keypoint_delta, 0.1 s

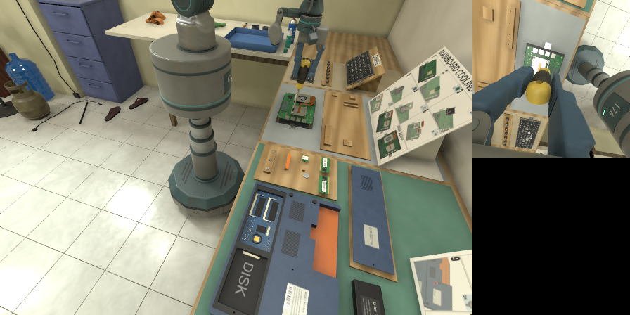R 223 339 749, 0 100 0, -95 0 32, 32. Base. Camera 1360, 1 72 70, 100 -2 0

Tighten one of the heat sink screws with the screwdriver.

R499502499490499503510499497 B500500500
